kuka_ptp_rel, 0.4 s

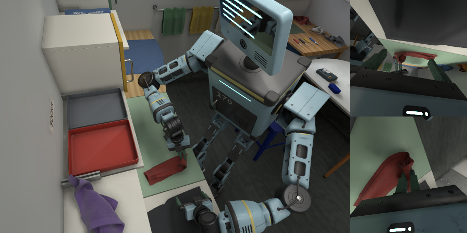R joints 75 36 -81 115 66 -65 30, 368 -36 55, -5 45 -89, -69 63 35, 9. L joints 87 34 -83 68 123 -76 -97, 502 134 79, -36 -66 -67, 88 -48 0, 110. Torso joints 442. Base. Camera 854 272 1012, -51 -42 -75, -72 69 10

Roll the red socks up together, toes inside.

R: PTP_REL {A1 -1.52, A2 0.70, A3 4.25, A4 -10.65, A5 21.46, A6 1.61, A7 -20.00}
R: GRIP(6.0)
